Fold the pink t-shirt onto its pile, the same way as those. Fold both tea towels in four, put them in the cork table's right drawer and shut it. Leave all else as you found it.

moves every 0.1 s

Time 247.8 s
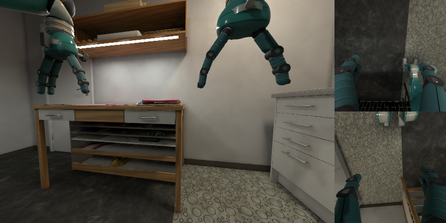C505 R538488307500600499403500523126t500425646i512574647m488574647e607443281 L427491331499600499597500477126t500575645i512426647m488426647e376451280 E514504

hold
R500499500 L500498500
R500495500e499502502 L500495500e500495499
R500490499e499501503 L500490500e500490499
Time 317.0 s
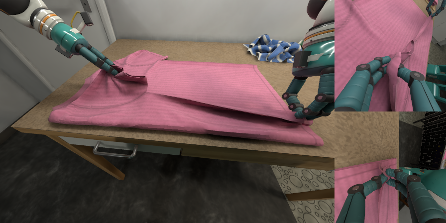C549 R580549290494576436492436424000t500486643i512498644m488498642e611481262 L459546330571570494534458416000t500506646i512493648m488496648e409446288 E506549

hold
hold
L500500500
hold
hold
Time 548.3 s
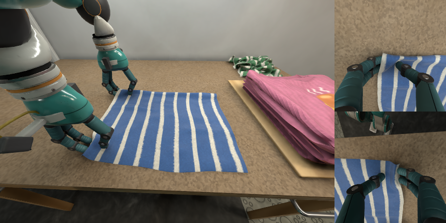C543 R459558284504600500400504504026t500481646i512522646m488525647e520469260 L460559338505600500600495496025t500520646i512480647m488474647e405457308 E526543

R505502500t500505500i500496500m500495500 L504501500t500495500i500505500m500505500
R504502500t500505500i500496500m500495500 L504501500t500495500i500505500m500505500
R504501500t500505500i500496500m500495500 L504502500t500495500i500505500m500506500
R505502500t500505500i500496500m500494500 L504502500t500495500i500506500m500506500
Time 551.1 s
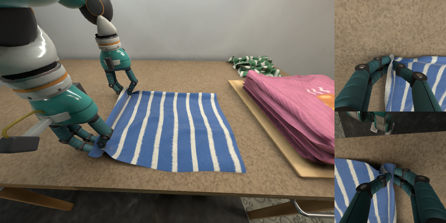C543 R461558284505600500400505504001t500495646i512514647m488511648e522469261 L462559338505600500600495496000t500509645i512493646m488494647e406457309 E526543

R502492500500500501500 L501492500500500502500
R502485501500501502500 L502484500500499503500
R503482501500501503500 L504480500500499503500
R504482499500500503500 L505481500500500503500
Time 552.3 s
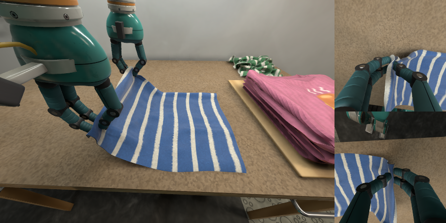C544 R471538283490599501401490505001t500495646i512514647m488512648e545454264 L472538337489599504599511496000t500509645i512493646m488494647e415448311 E526543

R515488498500500505500 L516488498501500504500
R516490498499500504500 L516490498502500504500
R516491499499500503500 L516491498502500504500
R517491499500500504500 L517491498501500504500
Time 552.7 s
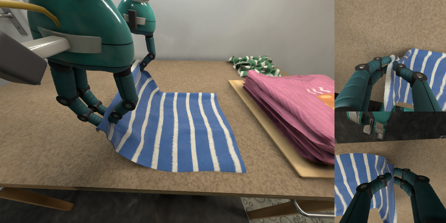C543 R478533282483599501401483505001t500495646i512514647m488512648e556452263 L479534337483598506598517497000t500509645i512493646m488494647e423446313 E526543

R518492498500500504500 L518491498501500504500
R519492498500500504500 L519492498502500504500e524494502
R519492498500500503500 L520493499502500504500
R520493498500500503500 L519494498501500504500
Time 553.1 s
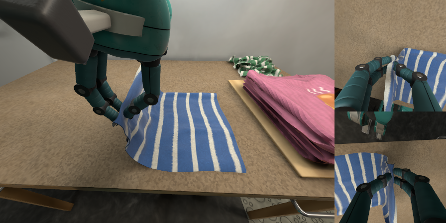C543 R486529281478597501403478505001t500495646i512514647m488512648e567450261 L487530336477597509597523497000t500509645i512493646m488494647e434444314 E526543

R520495498500500504500e525497491 L519494498501500503500
R520496498500500504500 L520496498502500503500
R519497498500500504500 L520498498502500504500
R519499498500499504500 L519499498502500505500
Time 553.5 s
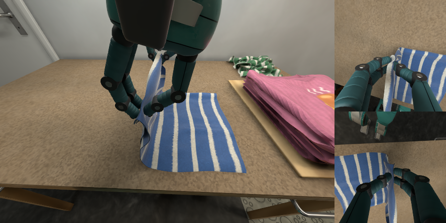C543 R494527280472596502404472505001t500495646i512514647m488512648e579450257 L496528335472595511596529498000t500509645i512493646m488494647e445444314 E526543

R519502498500499504500 L519501498503500505500
R519504498500500505500 L519503498504500505500
R520506497500500506500 L519506498504500505500
R520507497500500506500 L520508498504500505500
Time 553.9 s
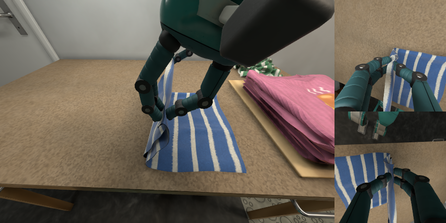C543 R503529279464593502407464504001t500495646i512514647m488512648e590454251 L504529334464592515593536499000t500509645i512493646m488494647e457446312 E526543

R519509498500500505500 L519509498504500505500
R519510498500500505500 L519510499504501505500
R518511498500500506500e520510484 L518511499504501505500
R518511498500500505500e518510484 L517511498504500505500
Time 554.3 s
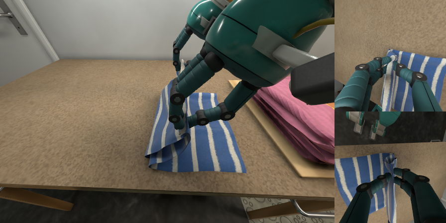C543 R511533279456590502410456504001t500495646i512514647m488512648e600459244 L512533334457588521590544501000t500509645i512493646m488494647e470451309 E526543

R516511498500500505500e516512485 L515511498504500505500
R514511498500500505500 L514512498504500505500
R513513498500500503500 L513514499503501504500
R513514499500500503500 L512513499502501503500
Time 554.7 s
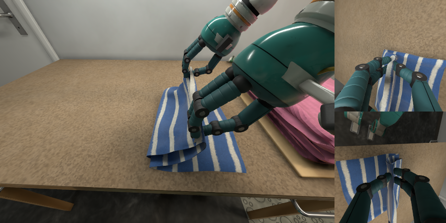C543 R517537278451587502413451504001t500495646i512514647m488512648e606464238 L518538333452584525587549503000t500509645i512493646m488494647e481458304 E526543

R512515498500500503500 L511514499502500502500
R511516498500500503500 L511516499502500502500
R510517498500500502500 L511518499502500503500
R510519498500500502500 L510519499503500503500
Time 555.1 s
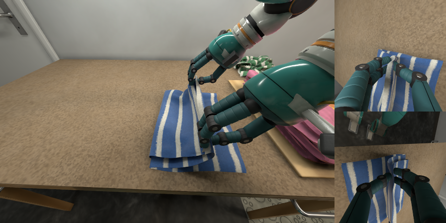C543 R522545277447584502416447504001t500495646i512514647m488512648e609471233 L523545333448581527584553504000t500509645i512493646m488494647e489466299 E526543

R509520499500500503500 L508519499503501502500
R508518499 L507518500502501502500
R505510499500500501500 L504511501
R501503499
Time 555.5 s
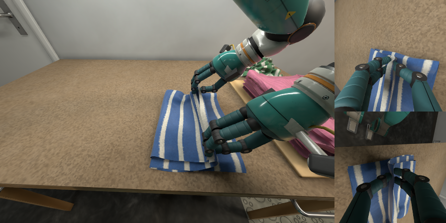C543 R525552277444583502417444504001t500495646i512514647m488512648e610476230 L526552332445578530583556505000t500509645i512493646m488494647e494474293 E526543

Rm500483492
hold
hold
L500500500 E497500
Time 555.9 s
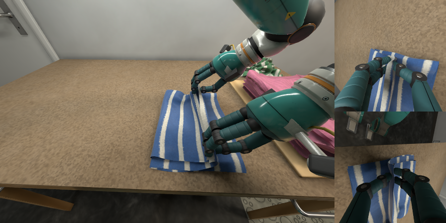C543 R525552277444583502417444504001t500495646i512514647m488512648e610476230 L526552332445578530583556505000t500509645i512493646m488494647e494474293 E526543

E482500
E463500
E452500
E461500
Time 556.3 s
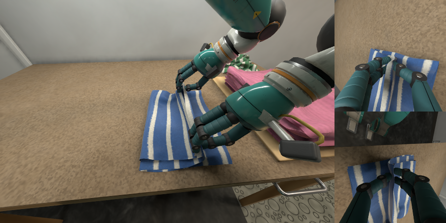C543 R518552280444583494418444492001t500495646i512514647m488512648e609476246 L511552335442578522581556517000t500509645i512493646m488494647e485474291 E517543

hold
hold
hold
hold
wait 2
